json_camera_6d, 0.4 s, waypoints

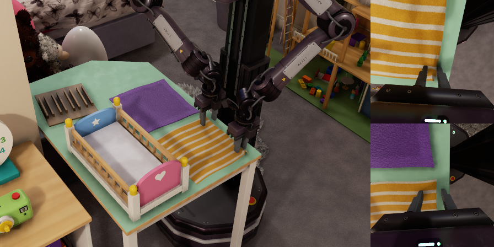R 86 -15 1861, -4 75 66, 79 -38 48, 44. L 193 82 1756, -5 75 65, 79 -38 49, 23. Base. Camera 1964, 4 -75 -66
{"right": {"position": [0.086, -0.015, 1.861], "rotation": [-0.616, -0.534, 0.579, 0.787, -0.384, 0.483], "gripper": 0.044}, "left": {"position": [0.193, 0.082, 1.756], "rotation": [-0.617, -0.537, 0.576, 0.786, -0.377, 0.490], "gripper": 0.023}, "base": [0.000, 0.000, 0.000]}

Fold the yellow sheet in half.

{"right": {"position": [0.076, -0.008, 1.857], "rotation": [-0.616, -0.536, 0.577, 0.787, -0.383, 0.484], "gripper": 0.009}, "left": {"position": [0.187, 0.088, 1.755], "rotation": [-0.619, -0.533, 0.577, 0.785, -0.388, 0.484], "gripper": 0.007}, "base": [0.000, 0.000, 0.000]}
